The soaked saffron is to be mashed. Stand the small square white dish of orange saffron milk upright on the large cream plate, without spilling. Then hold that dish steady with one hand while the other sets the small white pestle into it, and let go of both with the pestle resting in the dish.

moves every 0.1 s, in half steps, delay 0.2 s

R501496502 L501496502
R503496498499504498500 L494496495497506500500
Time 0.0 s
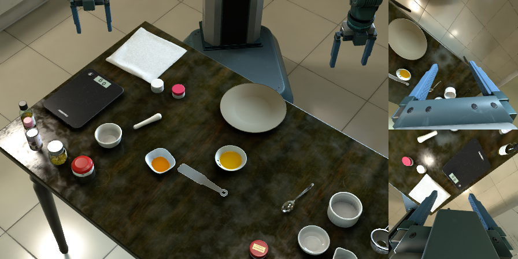C551 R421801590500600500400500491080e433738611 L603801552500600500600500509080e602738577

R509496491498508494500 L481496484495516496500
R515496482498516490500 L463496472491528494500
R520496473498522487500 L450494460487540492500
R527494466498528484500 L434494448485550489500
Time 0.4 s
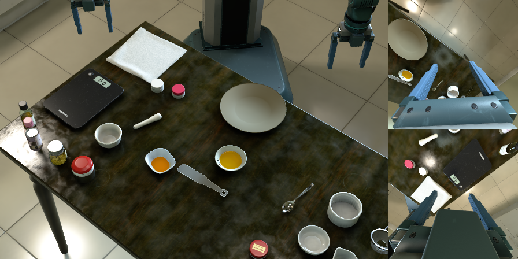C551 R422801588503600499400503495080e432738610 L600801549501600497600499501080e600738577

R532492463498532480500 L421492440484558487500
R531490461499534478500 L411488440482562485500
R530488459499534478500 L405486442481564484500
R533486460501534477500 L402484444480564482500
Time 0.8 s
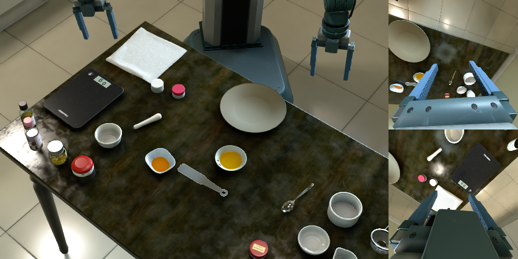C551 R427800581513599497402514513080e430738605 L588800540506599487595490470080e586738573

R533484460503532476460 L399482447480564482460
R531482461503532476460 L398480452481562479460
R531480461506532477460 L393478456481562479460
R532478463507530475460 L388476459481562477500
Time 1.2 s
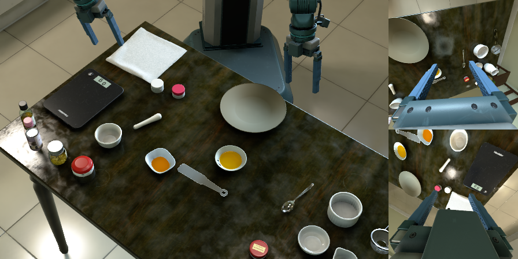C551 R434798571530595493413530539080e428738598 L564797526508595468565471430080e566738571

R531476461507530475500 L383474462481562477500
R530476462510530476500 L381472466480560475460
R530474462510528476500 L377470471479560473470
R530472462512528475500 L373468477479560473500
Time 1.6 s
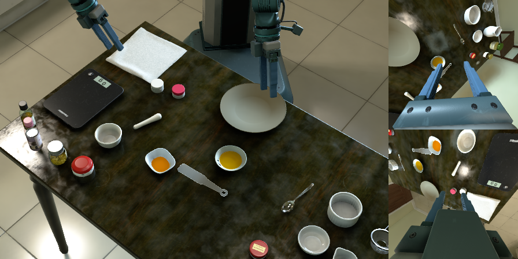C551 R440794563544589489431541559040e425738592 L540793518506588453522453415047e546738572

R528470463512528475500 L371468481478560472500
R527468466513526474500 L369466487478558472500
R527466466514524475500 L368464493476558470500
R524468468514522475500 L372464499476554473500
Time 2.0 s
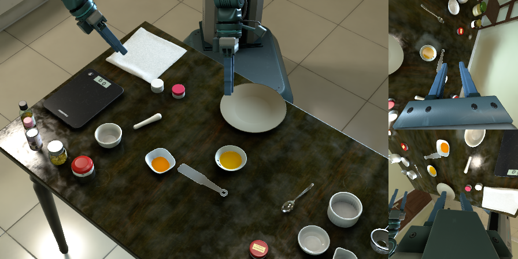C551 R445789554557581487452546575034e422738585 L512788513499579439474440424025e526738574

R521468471514520478500 L382466502477548474500
R517472478512516482500 L403470505481538479500
R513478484508510487500 L427476507486528483500
R509484491504506492500 L459484507490518490500
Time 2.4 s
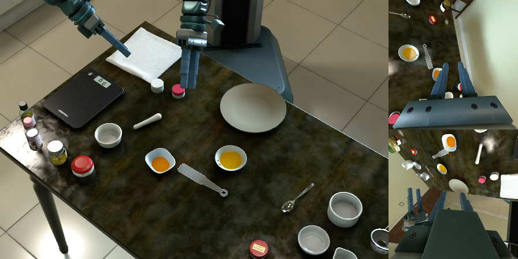C551 R450784548568572485472543586034e420738579 L486781512489569429438439450024e507738579

L483490504
hold
hold
hold
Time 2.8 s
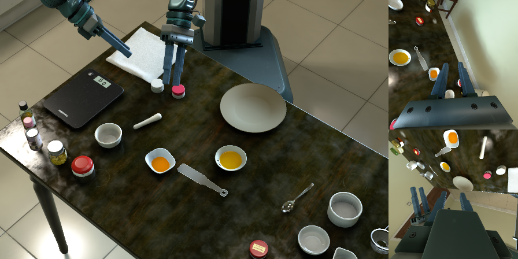C551 R451782546570569485478542588034e419738577 L478779513486566426430441461024e500738581

hold
R501498502 L502498503
R501504502e499510498 L502504503e499510498
R502514503e499518498 L501514502e499518498
R504522502e499528498 L501522502e499528498
R503532500e500536497 L501532502e499536498
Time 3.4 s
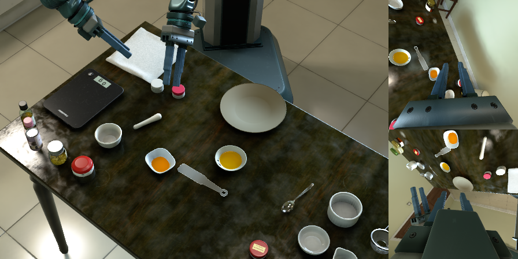C551 R451782546570569485478542588034e419738577 L478780513486566426430441461024e501738581

R501540502e500542497 L502540503e499542498
R501548502e503546498 L501548502e498546494
R502552503e504546499 L501552502e497546492
R502550503e503546498 L501550502e498546494
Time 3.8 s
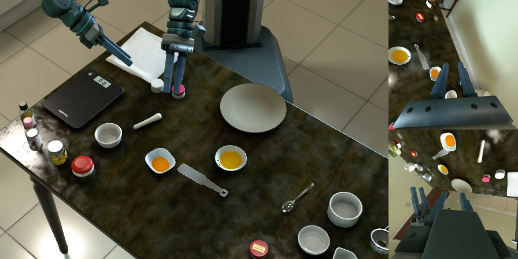C551 R451791546570570485478542588034e419746577 L478789513486566426430441461024e500746581

R501548502e502546499 L502548503e499546496
R501548502e500546497 L502548503e499546496
R501548502e500546497 L502548503e499546496
R502546503e502546499 L503546500e498546497
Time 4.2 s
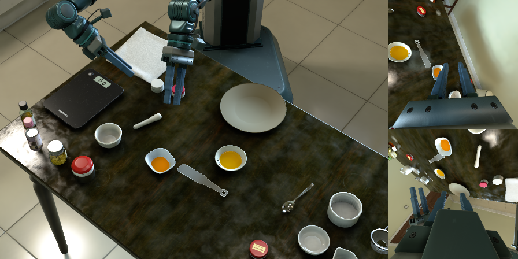C551 R451800546569570485477541588034e419756577 L478798513486567427430441460024e500756581

R501546502e499546498 L501546502e499546498
R501546502e499546498 L501546502e499546498
R501546502e499546498 L502546503e499546498
R502546503e500546500 L502546503e499546498
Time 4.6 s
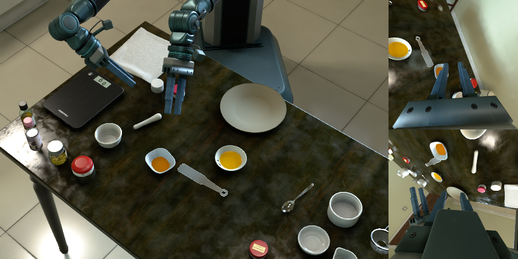C551 R451811546569571485477541588034e420766577 L478808513486567427430442460024e500766581

R502546503e500546500 L501546502e499546498
R501550502e502546499 L501548502e499546496
R501548502e500546497 L501548502e498546497
R501546502e499546498 L501546502e499546498
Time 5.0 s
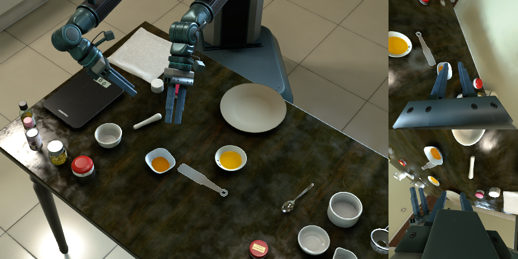C551 R451820546569570485477541588034e420776577 L478818513486567427430441460024e500776581

R501546502e499546498 L501546502e499546498
R501546502e499546498 L502546503e499546498
R501546502e502546499 L502548503e499546498
R501546502e500546500 L501546502e499546498
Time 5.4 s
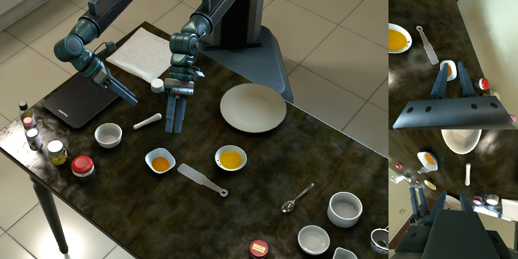C551 R451832546569571485477541588034e419786577 L478829513486567427430442460024e500786581

R501548502e502546499 L501548502e499546496
R502546503e500546500 L501546502e499546498
R502540503e497546500 L501540502e501546502
R501530502e494542499 L501530502e501542504
